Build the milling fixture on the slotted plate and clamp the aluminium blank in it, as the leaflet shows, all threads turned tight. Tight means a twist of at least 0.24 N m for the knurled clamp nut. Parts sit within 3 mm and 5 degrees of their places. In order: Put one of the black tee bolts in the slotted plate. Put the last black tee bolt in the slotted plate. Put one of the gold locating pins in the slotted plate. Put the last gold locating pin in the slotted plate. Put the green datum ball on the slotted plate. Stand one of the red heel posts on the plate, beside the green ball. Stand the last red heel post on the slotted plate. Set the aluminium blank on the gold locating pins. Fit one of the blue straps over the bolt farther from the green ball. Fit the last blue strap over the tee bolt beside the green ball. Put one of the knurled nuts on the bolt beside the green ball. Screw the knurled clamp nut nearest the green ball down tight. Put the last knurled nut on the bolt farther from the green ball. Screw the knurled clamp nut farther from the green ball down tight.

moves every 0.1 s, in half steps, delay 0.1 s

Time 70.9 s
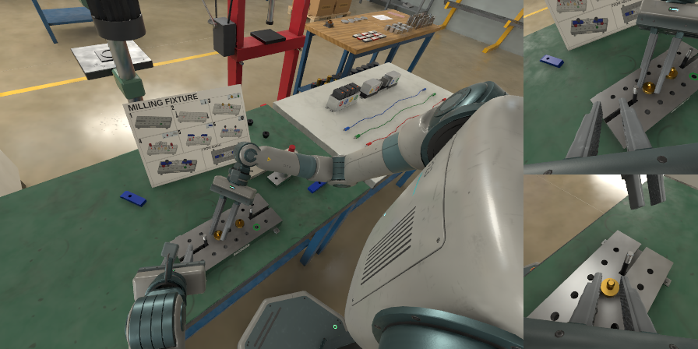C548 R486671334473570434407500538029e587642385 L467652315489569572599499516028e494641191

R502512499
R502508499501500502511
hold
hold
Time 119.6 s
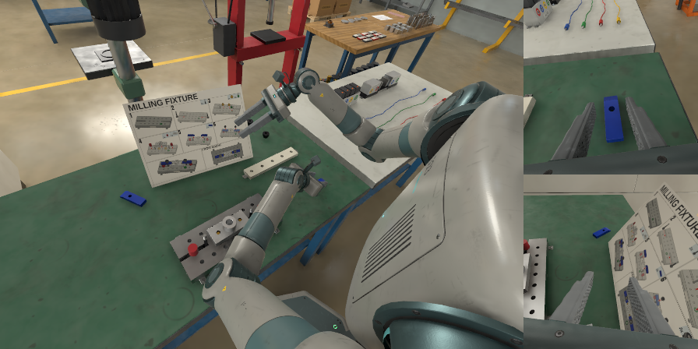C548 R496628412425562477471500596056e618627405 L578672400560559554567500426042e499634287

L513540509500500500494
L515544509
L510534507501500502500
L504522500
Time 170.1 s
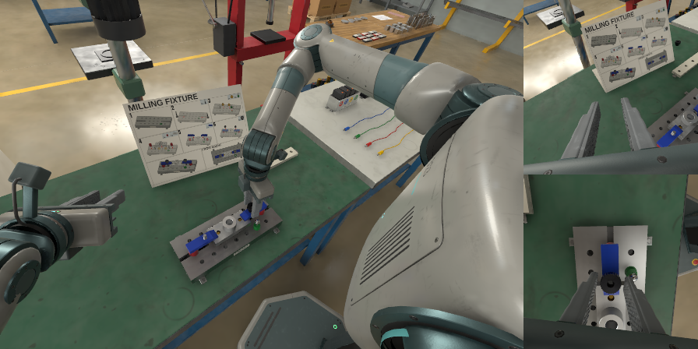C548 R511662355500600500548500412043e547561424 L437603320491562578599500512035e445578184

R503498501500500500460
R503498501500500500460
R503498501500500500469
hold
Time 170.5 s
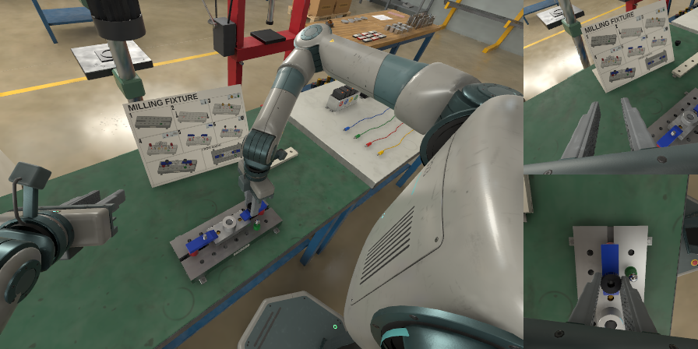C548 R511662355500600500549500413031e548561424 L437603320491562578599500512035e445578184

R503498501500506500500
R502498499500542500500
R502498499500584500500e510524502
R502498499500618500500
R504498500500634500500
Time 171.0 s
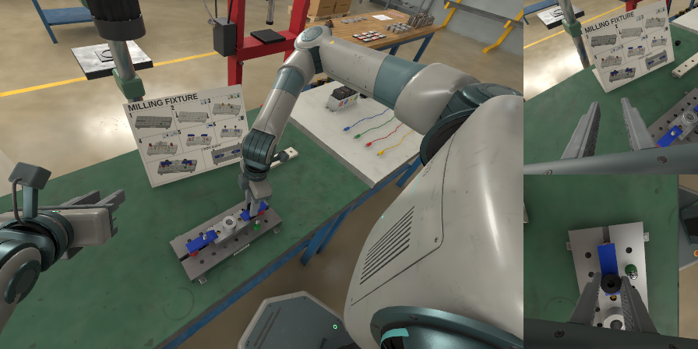C548 R511662355500600500523500403031e549564424 L437603320491562578599500512035e445578184

R504498500500640500500
R504498498498644501500e524542504
R504498498498644501500
R504498498498644501500
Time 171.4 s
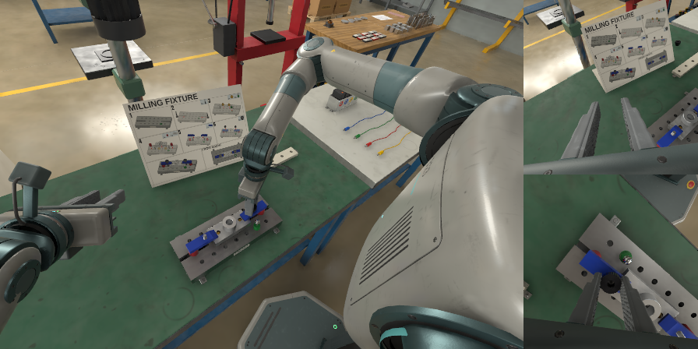C548 R511662355500600501447501415031e553571425 L437603320491562578599500512035e444578184

R503498497498642501500
R503498497498642501500
R503498497498642501500e521542497
R501498497498644501500
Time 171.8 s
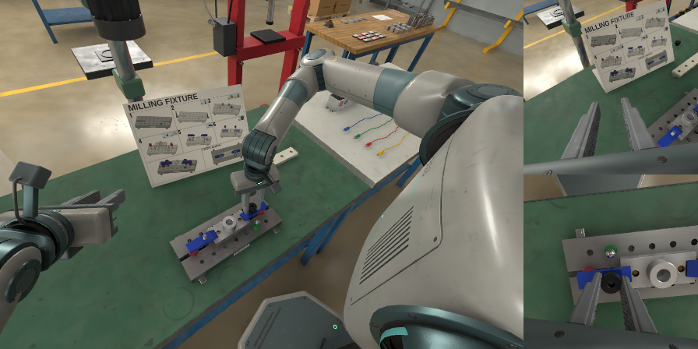C548 R511662355500600501402500479031e556579425 L437603320491562578599500512035e445578184

R500498496498644501500
R500498496498644501500
R500498496499642503500e522544494
R500498496499642503500
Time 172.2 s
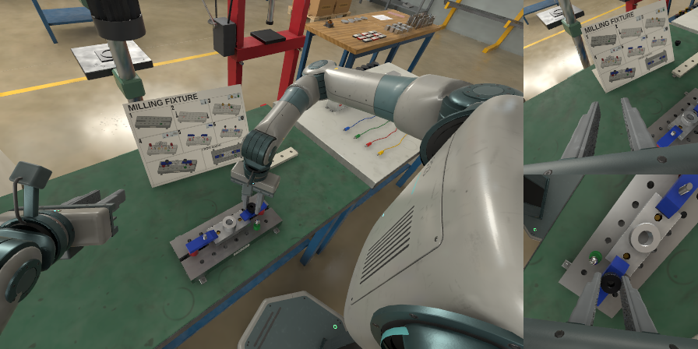C548 R512662355501600501418500557031e559586424 L437603320491562578599500512035e445578184

R498498496499644503500
R498498496499644503500
R499498498499644503500e519542489
R499498498499642503500
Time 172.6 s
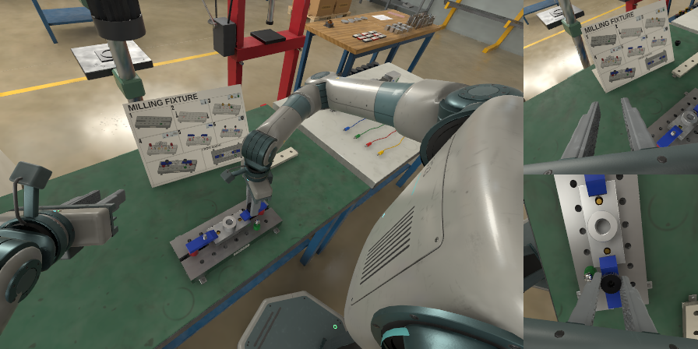C548 R512662355501600501484499599031e563594422 L437603320491562578599500512035e445578184

R497498499499642503500
R497498499499642503500
R497498499499644503500
R497498499499644503500e519546480
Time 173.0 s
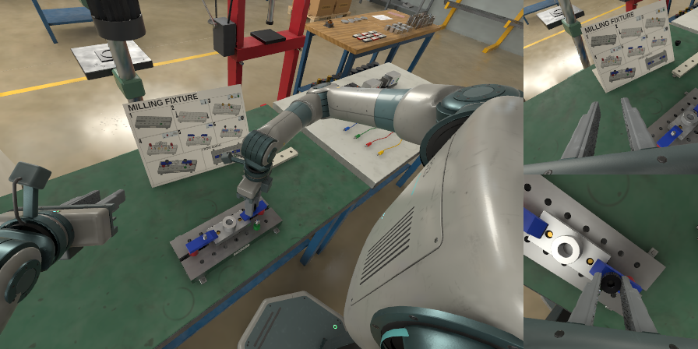C548 R512662355501600501560499580031e566602419 L437603320491562578599500512035e444578184

R497498499499644503500
R500498500501644502500
R500498500501644502500
R500498500501638502500
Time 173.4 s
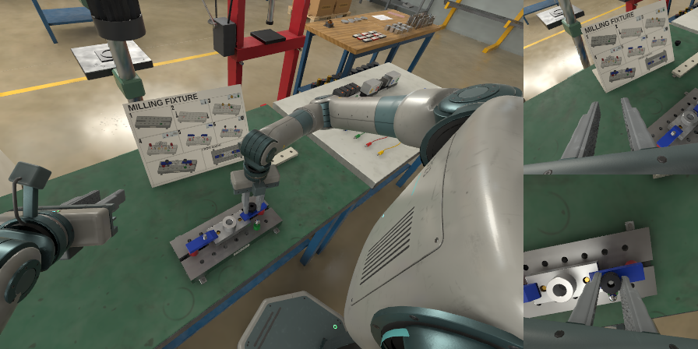C548 R512662355501600500599499511031e569610415 L437603320491562578599500512035e444578184

R500498500501602502500
R500498500501558502500
hold
hold
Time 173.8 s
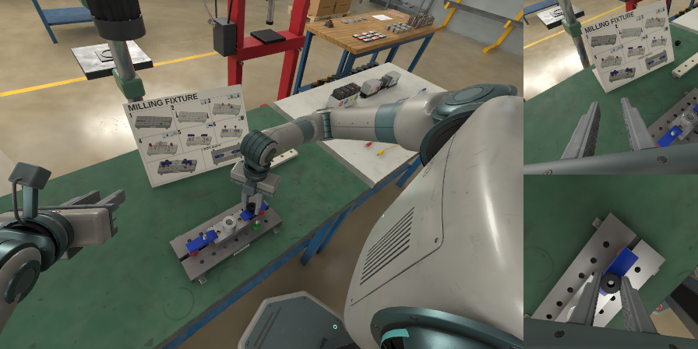C548 R511662355501600500591499459031e570615412 L437603320491562578599500512035e444578184

hold
hold
R502498499499500503512
hold
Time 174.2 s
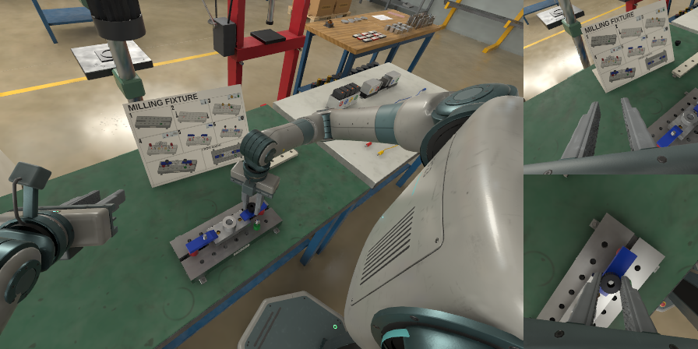C548 R511662355501600500590499457031e570615412 L437603320491562578599500512035e444578184

hold
hold
R503500501500480500500
R503500501500436500500e489470518
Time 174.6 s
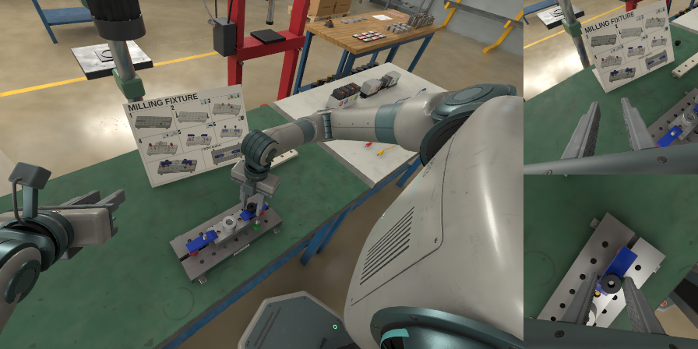C548 R511662355500600500591500458043e571615412 L437603320491562578599500512035e444578184

R502498499500394500500
R503498501501368502500
R503498501500360500500
R503498501500356500500e479444527
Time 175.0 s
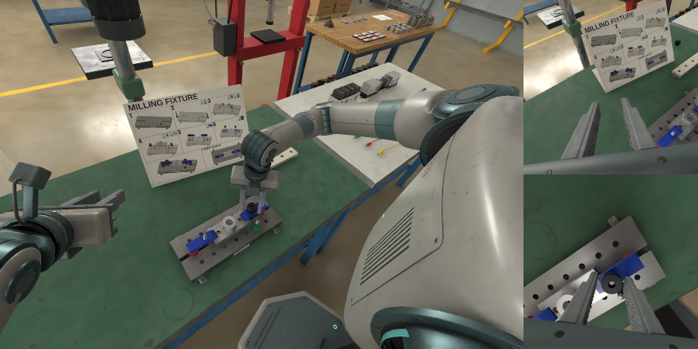C548 R511662355500600500599500513043e568608417 L437603320491562578599500512035e444578184

R502498499500356500500
R502498499500354500500
R503498501500354500500
R503498501500354500500
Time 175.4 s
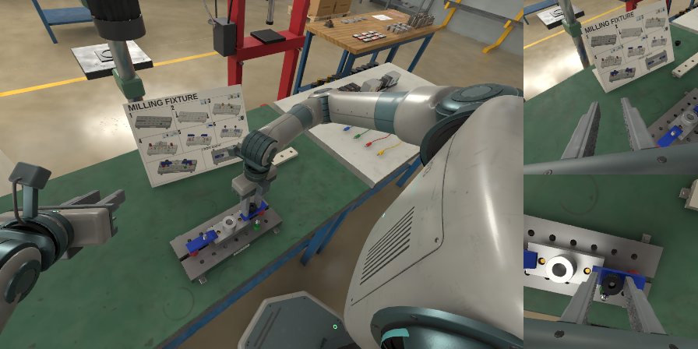C548 R511662355500600500558500581043e565599420 L437603320491562578599500512035e444578184

R504498500500356500500e480448518
R504498498500356500500
R502498499500356500500
R502498499500354500500
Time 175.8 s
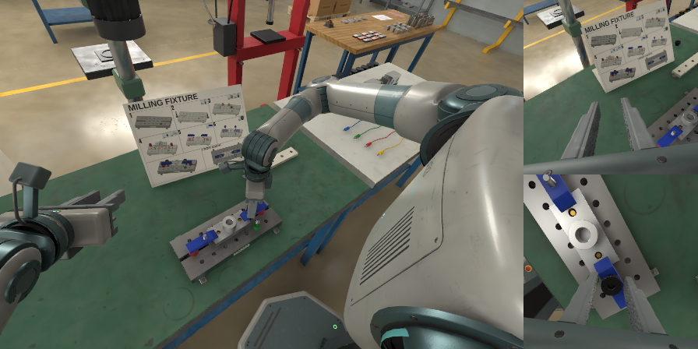C548 R511662355500600501480499598043e562591423 L437603320491562578599500512035e444578184

R502498499500354500500
R503498501500354500500e480450509
R503498501500354500500
R503498501500354500500
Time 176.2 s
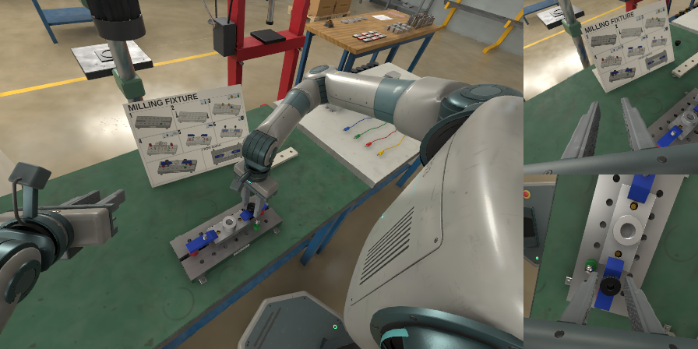C548 R511662355499600500415499552043e559584424 L437603320491562578599500512035e445578184

R503498501499354498500
R502498499501356497500
R502498499502356499500e472450502
R502498499500354500500
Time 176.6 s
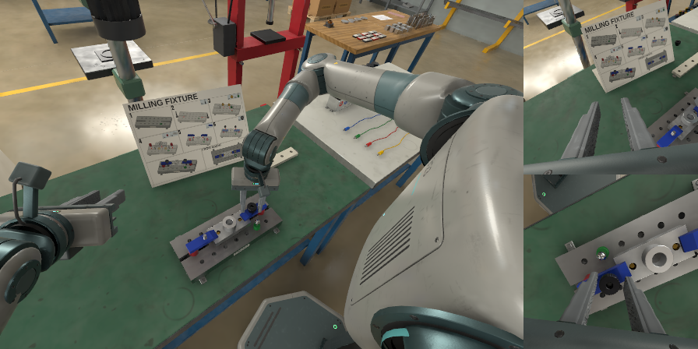C548 R511662355500600500404500473043e555577425 L437603320491562578599500512035e445578184

R503498501500354500500
R504498500500354500500
R504498500500356500500
R502498499500356500500e472452493
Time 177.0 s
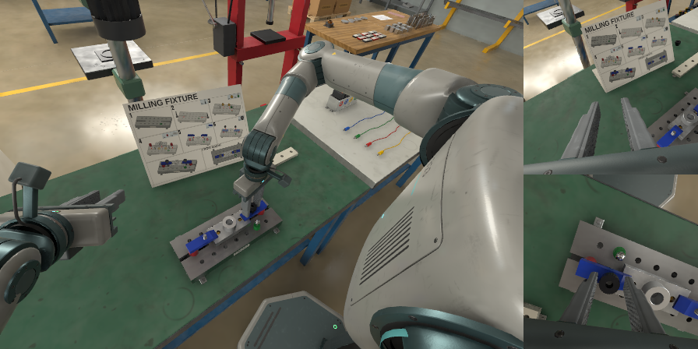C548 R511662355499600500455500411043e552569425 L437603320491562578599500512035e444578184

R502498499500354500500
R503498501502354499500
R503498501502374499500
R503498501500418500500
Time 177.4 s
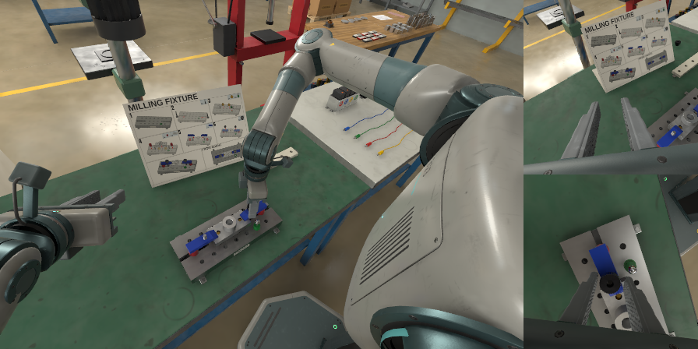C548 R511662355500600500534500406043e547561424 L437603320491562578599500512035e444578184

R503498501500460500500
hold
hold
hold
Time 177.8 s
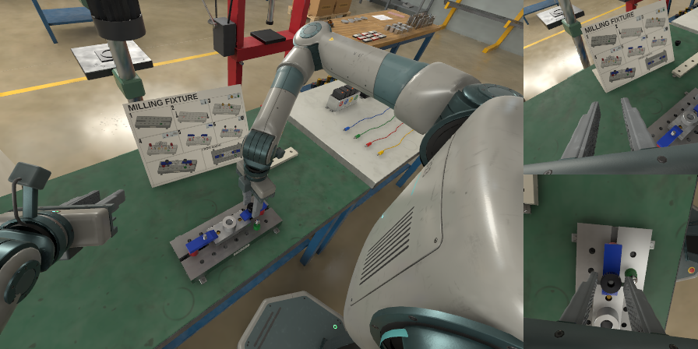C548 R511662355500600500557500418043e547560424 L437603320491562578599500512035e445578184

R502500499500500500460
R502500499500500500460
R504500498500500500466
hold
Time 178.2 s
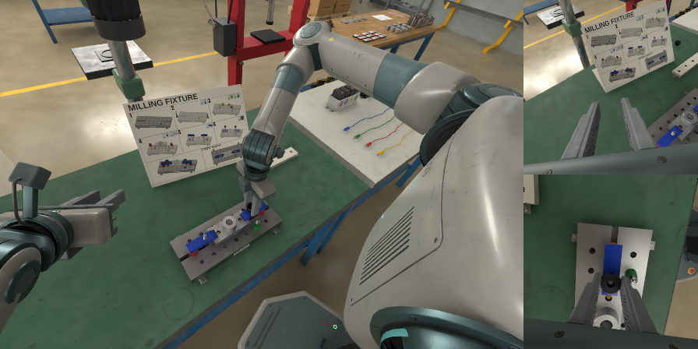C548 R511662355500600500557500418031e546560424 L437603320491562578599500512035e445578184

R504500498500522500500
R504500498500564500500
R502500499498606501500e519532507
R502500499498632501500
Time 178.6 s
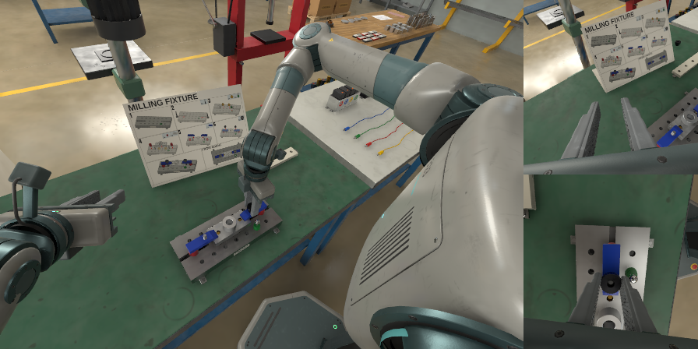C548 R511662355500600501541501409031e548562424 L437603320491562578599500512035e445578184

R504500498498642501500
R504500498498644501500
R504500498496646502500e526544503
R504500498496646502500
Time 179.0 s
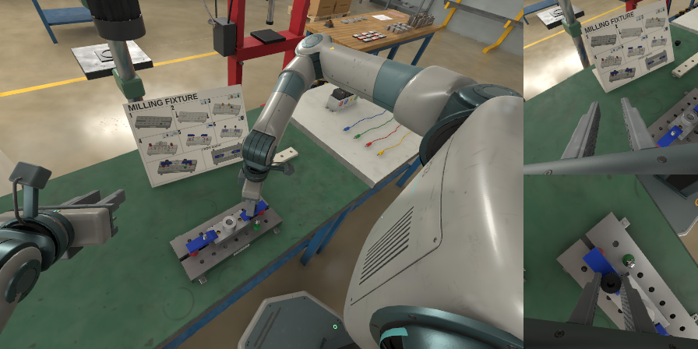C548 R511662355500600501464501407031e551570425 L437603320491562578599500512035e444578184

R503500497496646502500
R501500497496646502500
R501500497498646501500
R501500497498646501500
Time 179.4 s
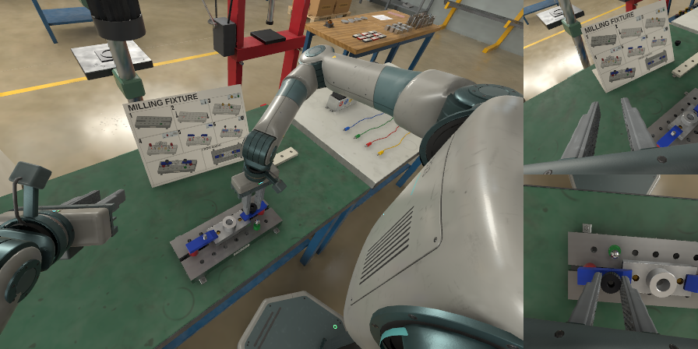C548 R512662355500600501407501462031e555577425 L437603320491562578599500512035e444578184

R501500497499646503500e522546496
R500500496499646503500
R500500496499646503500
R498500496499648503500
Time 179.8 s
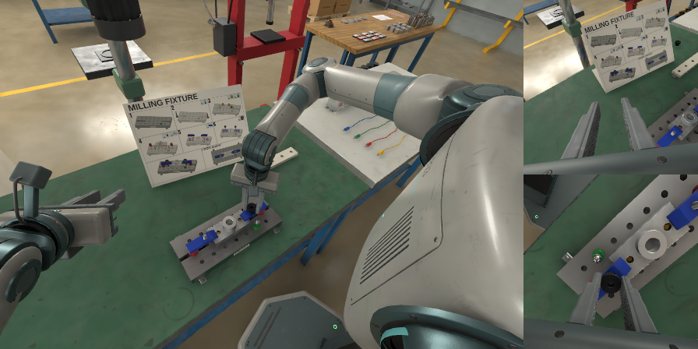C548 R512662355500600501409500542031e559585424 L437603320491562578599500512035e444578184

R498500496499648503500e520544491
R498500496499646503500
R499500498499646503500
R499500498499646503500
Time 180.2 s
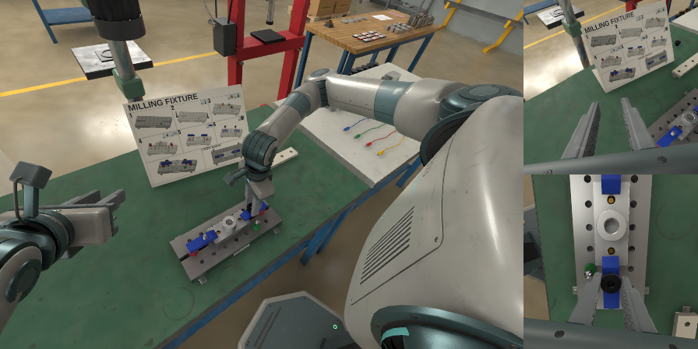C548 R512662355501600501469500595031e562592423 L437603320491562578599500512035e444578184

R497500499499646503500
R497500499499646503500e521548484
R497500499499646503500
R497500499499646503500
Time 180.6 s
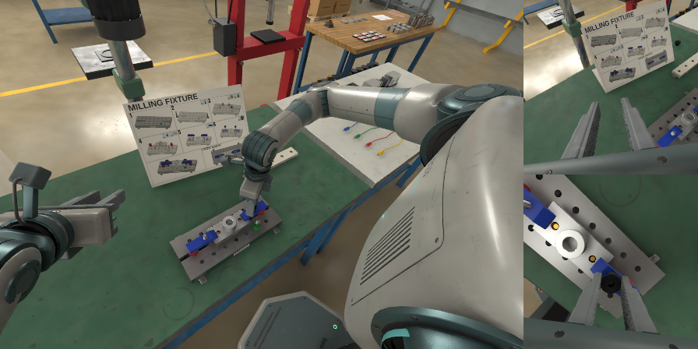C548 R512662355500600501549499587031e565600420 L437603320491562578599500512035e445578184

R498500501499648503500
R500500500499648503500e520550477
R500500500499646503500
R500500500501646502500
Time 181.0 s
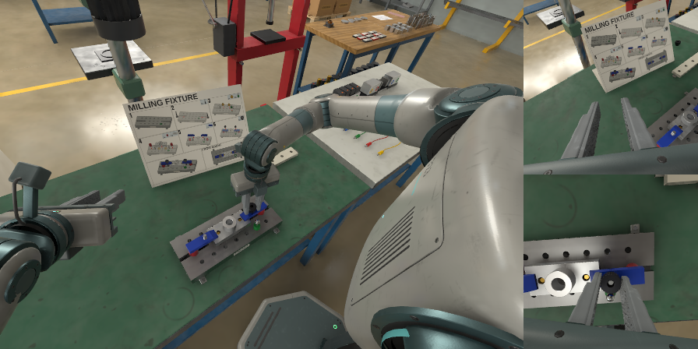C548 R512662355500600500597500523031e569608416 L437603320491562578599500512035e444578184

R500500500501626502500
R500500500498582501500
R500500500498540501500
hold
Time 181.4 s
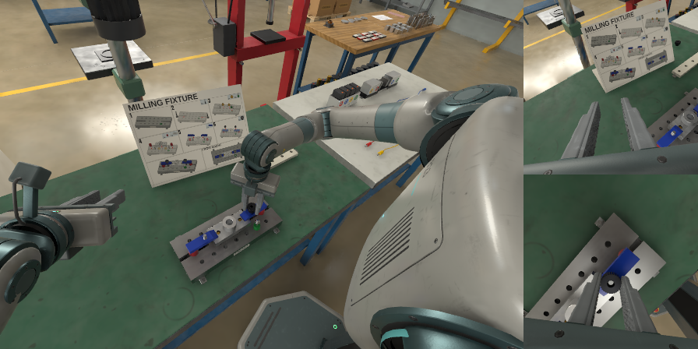C548 R511663355500600500592500461031e570615412 L437603320491562578599500512035e444578184

hold
hold
R502500499501500502512
hold
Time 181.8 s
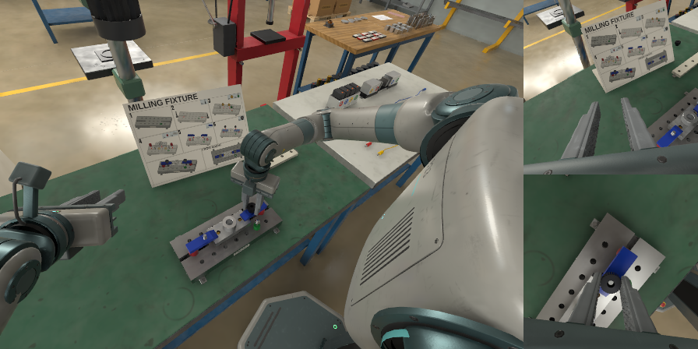C548 R511663355501600500591500458031e570615412 L437603320491562578599500512035e444578184

hold
hold
R503498501498496501500
R503498501498460501500
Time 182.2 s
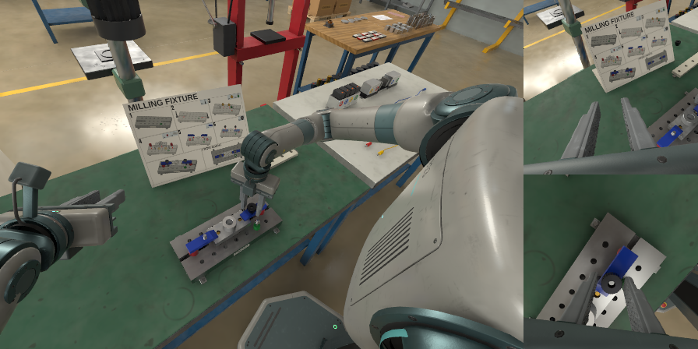C548 R511663355500600501591500458043e571615412 L437603320491562578599500512035e444578184

R503498501500414500500e489462523
R503498501500378500500
R503498501500362500500
R503498501500358500500
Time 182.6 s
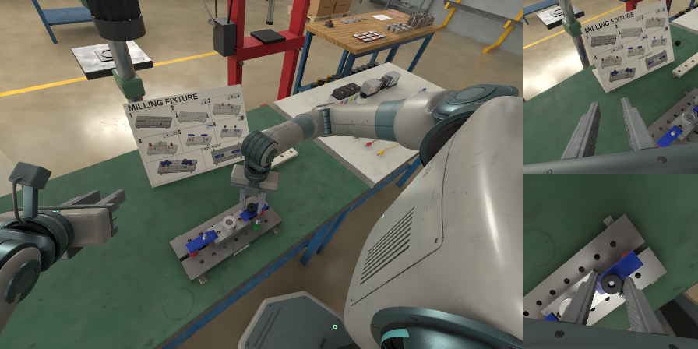C548 R511663355500600500600500504043e569608416 L437603320491562578599500512035e444578184

R502498499500356500500e479446525
R502498499500354500500
R502498499500354500500
R503498501500354500500
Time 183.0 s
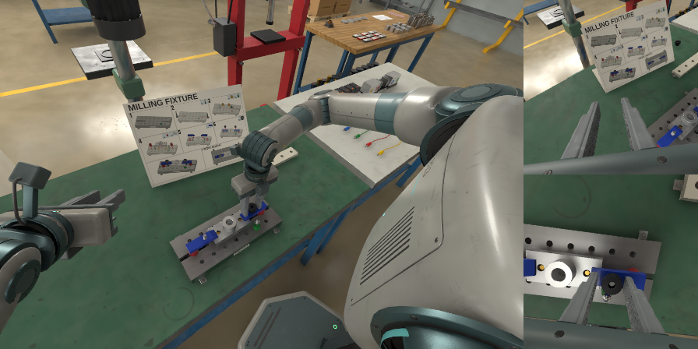C548 R511663355500600500566500575043e565600420 L437603320491562578599500512035e445578184

R503498501500356500500
R504498500500356500500e480448518
R502498499500356500500
R502498499500354500500
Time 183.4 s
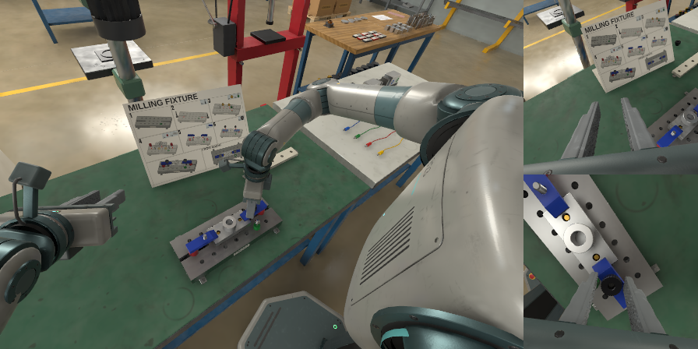C548 R511663355500600501490499599043e562592423 L437603320491562578599500512035e444578184

R502498499500354500500
R503498501500354500500
R503498501500354500500e479450507
R503498501500354500500
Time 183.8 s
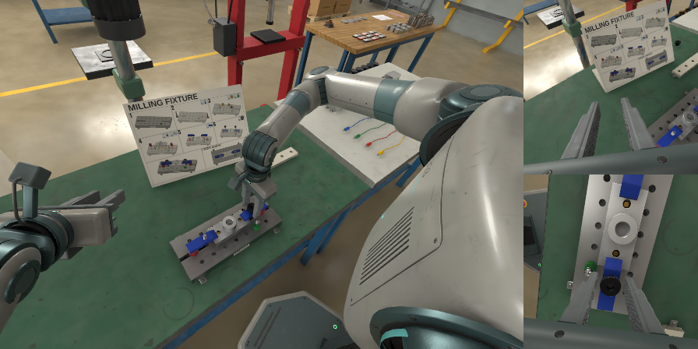C548 R511663355499600500420499560043e559585424 L437603320491562578599500512035e444578184

R502498499500354500500
R502498499500356500500
R502498499502356499500
R503498501502356499500e474452501
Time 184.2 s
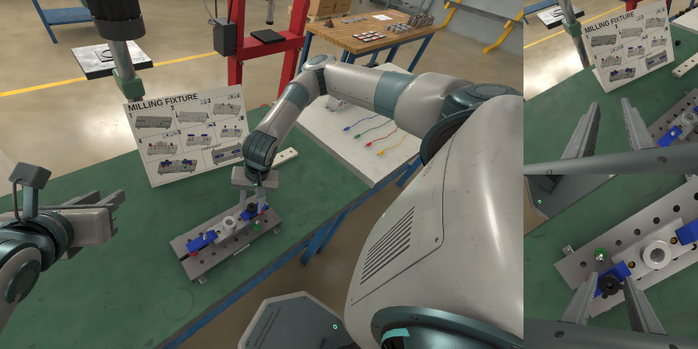C548 R511663355499600500402499482043e556577425 L437603320491562578599500512035e445578184

R504498500502354499500
R503498501499354498500
R502498499499354498500
R503498501500354500500e472450493
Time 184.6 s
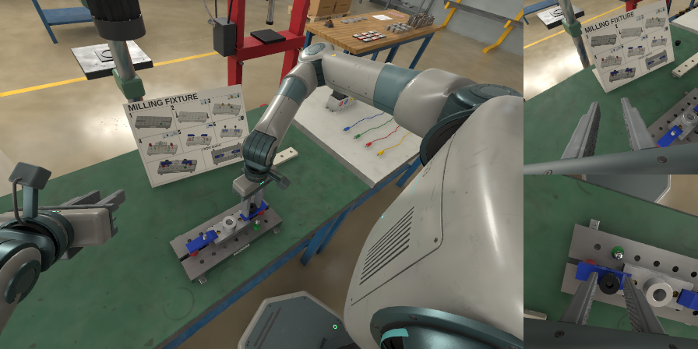C548 R511663355500600500446500416043e552570425 L437603320491562578599500512035e444578184

R504500500500354500500
R504498500500354500500
R502498499500360500500
R502498499500396500500
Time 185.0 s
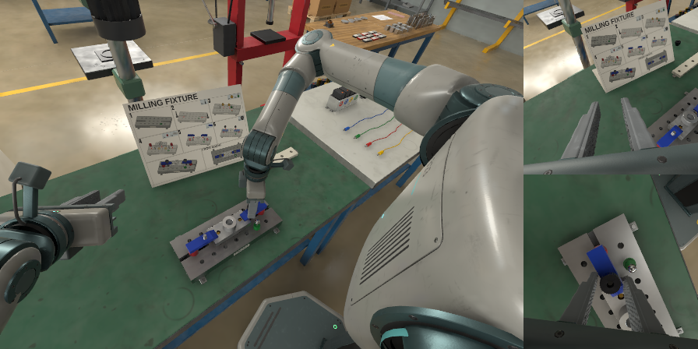C548 R511663355500600500525500403043e548562424 L437603320491562578599500512035e445578184

hold
R503498501
hold
R503498501501498502500
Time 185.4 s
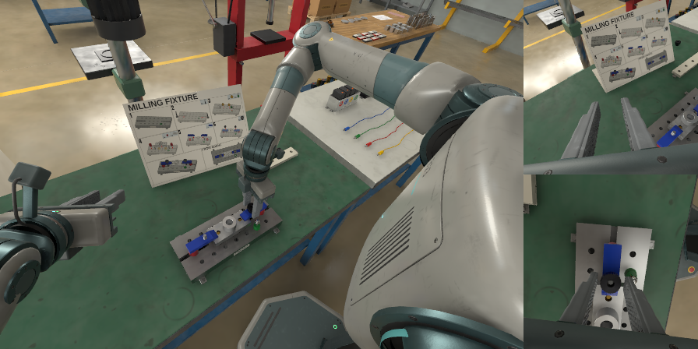C548 R511663355500600500557500418043e547560424 L437603320491562578599500512035e445578184

R503500501501500502460
R502500499500500500460
R504500498500500500460
hold
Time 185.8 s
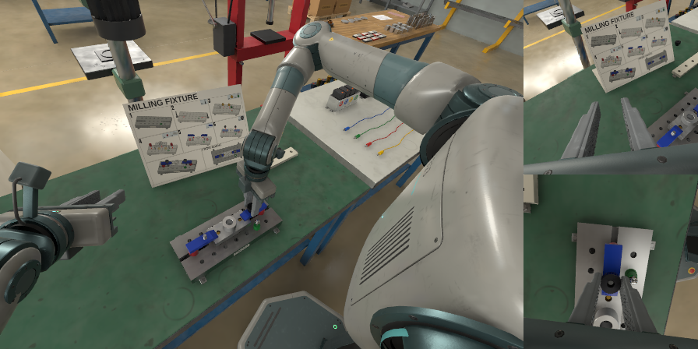C548 R511663355500600500557500418031e547560424 L437603320491562578599500512035e445578184

R504500498500504500500
R502500499500540500500
R502500499500584500500e511524504
R503500501498618501500
